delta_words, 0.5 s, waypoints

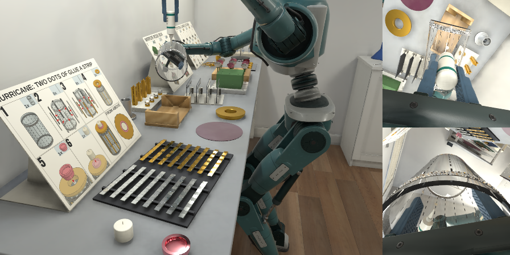R -76 241 1238, 3 2 -100, 77 64 3, 82. L -74 85 1183, 0 100 -1, -100 0 -3, 29. Base. Camera 459, 0 40 92, 100 0 0

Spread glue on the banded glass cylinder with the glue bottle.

R up 1 tipnear 1 open 28 L left 1 down 6 away 71 tipaway 0 close 4
